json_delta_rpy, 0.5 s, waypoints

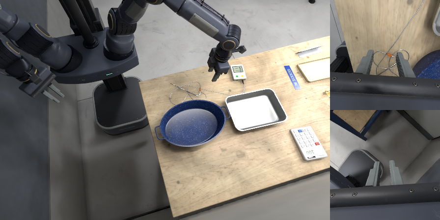R 364 -126 172, 25 24 -94, 71 -71 0, 18. L 391 549 100, -1 -7 -100, 100 -8 0, 46. Camera 819 210 819, -40 9 -91, 27 96 -2

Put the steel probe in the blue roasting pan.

{"right": {"position": {"x": -0.3, "y": -0.4, "z": 0.0}}, "left": {"position": {"x": 12.3, "y": -51.5, "z": -2.2}, "rotation": {"roll": 1.8, "pitch": -0.1, "yaw": -21.6}, "grip": 0.34}}
